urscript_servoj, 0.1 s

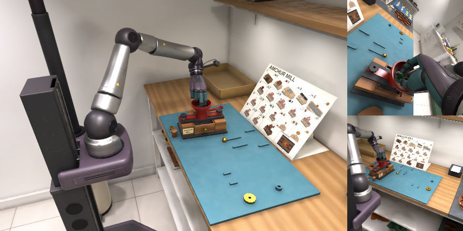R joints -52 48 -35 72 -9 91 124, 519 161 151, -4 -8 -100, -20 -97 9, 18, tips 15 29 124, 24 60 125, 7 63 126, -10 43 56, -22 42 51. Torso joints 687. Base. Camera 113 -862 748, 22 83 -51, 96 -28 -5
servoj([-0.9032, 0.8328, -0.6160, 1.2602, -0.1497, 1.5942, 2.1581])
rq_move(207)
set_thumb([0.015, 0.029, 0.124])
set_index([0.024, 0.060, 0.125])
set_middle([0.007, 0.063, 0.126])
set_ring([-0.010, 0.043, 0.056])
set_little([-0.022, 0.042, 0.051])
set_torso([0.687])
set_base([0.000, 0.000, 0.0000])

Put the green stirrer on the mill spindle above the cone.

rq_move(188)
set_thumb([0.015, 0.026, 0.124])
set_index([0.024, 0.067, 0.125])
set_middle([0.007, 0.068, 0.126])
set_ring([-0.010, 0.040, 0.062])
set_little([-0.021, 0.040, 0.056])
set_base([0.000, 0.000, -0.0001])
